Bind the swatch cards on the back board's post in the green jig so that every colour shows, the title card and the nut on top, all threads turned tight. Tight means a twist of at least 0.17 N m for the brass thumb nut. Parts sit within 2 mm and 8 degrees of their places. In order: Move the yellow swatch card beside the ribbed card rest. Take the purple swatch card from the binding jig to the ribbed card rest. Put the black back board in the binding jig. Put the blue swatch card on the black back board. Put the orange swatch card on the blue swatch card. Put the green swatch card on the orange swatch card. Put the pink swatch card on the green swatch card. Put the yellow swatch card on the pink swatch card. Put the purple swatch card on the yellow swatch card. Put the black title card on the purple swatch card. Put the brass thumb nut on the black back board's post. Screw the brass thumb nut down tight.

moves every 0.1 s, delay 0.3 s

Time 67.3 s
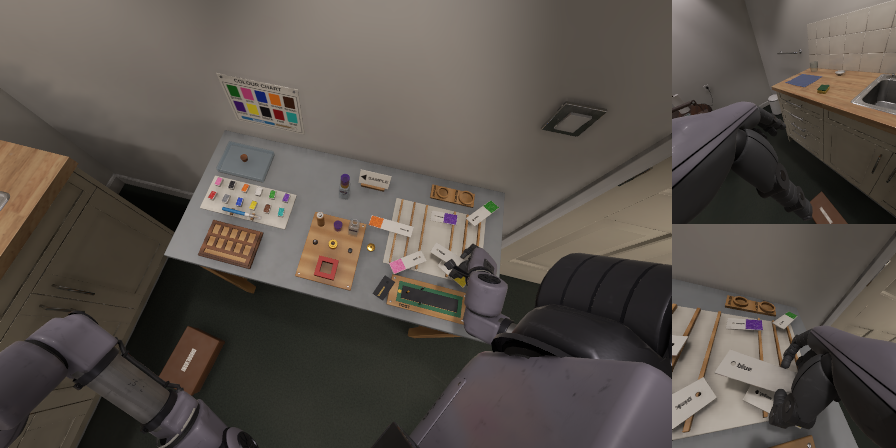C568 R584707301484598513567502574018t515523609i523568610m505545563r488542557l472540551e621618227 L367637229462591518560510579096t515512623i526395624m505394625r484394622l460398603e456644204

R476508470500486501500t501510497i499489495l500501499
R488508485500493501500
R496506496500497501500
R498504498t501507497i499492496
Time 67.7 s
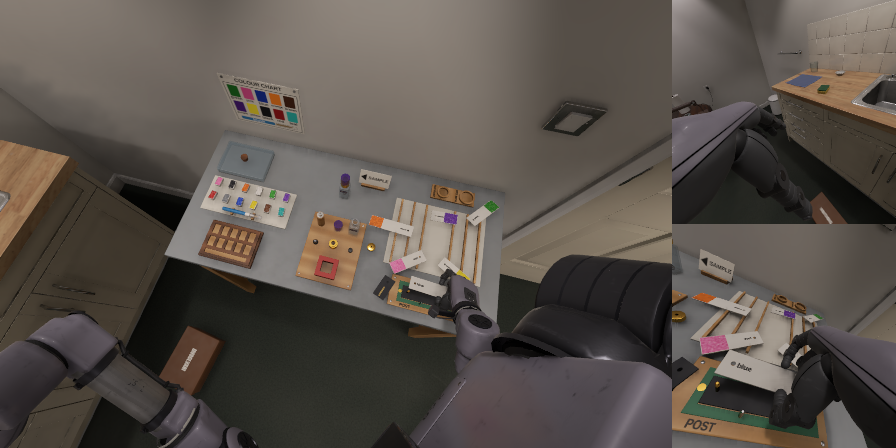C569 R569709283482598508543500590018t515523609i523567610m505545563r488543556l472540551e607615205 L367637229462591518560510579096t515512623i526395624m505394625r484394622l460398603e456644204

Rt501504498i500495497
Rl500500501
hold
Rr500500501
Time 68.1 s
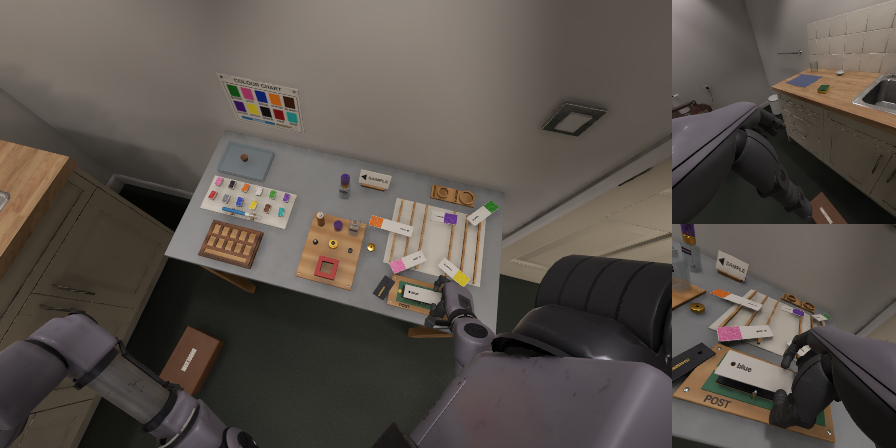C569 R567711280481598508539500592018t515523609i523567610m505545563r488543556l472541550e605615203 L368637229462591518560510579096t515512623i526395624m505394625r484394622l460398603e456644204

hold
R500501501498501501500
R500502502497501501500
R500504502498501501500
R500505501
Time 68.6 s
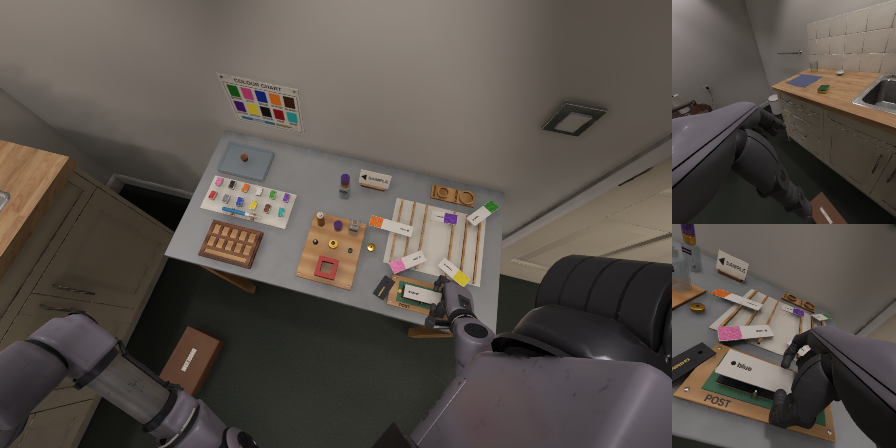C569 R567711280480598508539501592018t516523609i523568609m505545563r488543556l472541551e605615203 L368637229462591518560510579096t515512623i526395624m505394625r484394622l460398603e456644204

R500506500
R500506500
R500509500
R500510500
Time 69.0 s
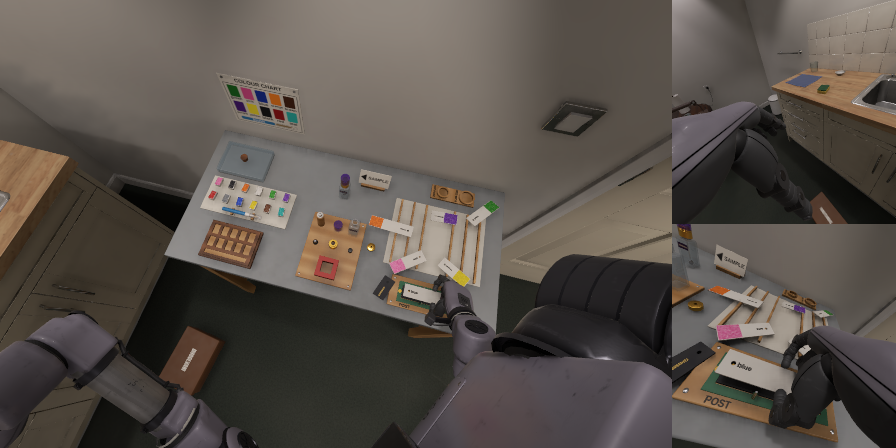C568 R567712281479598505540504592018t516523609i523568609m505545563r488543557l472541551e605616204 L368637229462591518560510579096t515512623i526395624m505394625r484394622l460398603e456644204

R500507500
hold
hold
R500500500
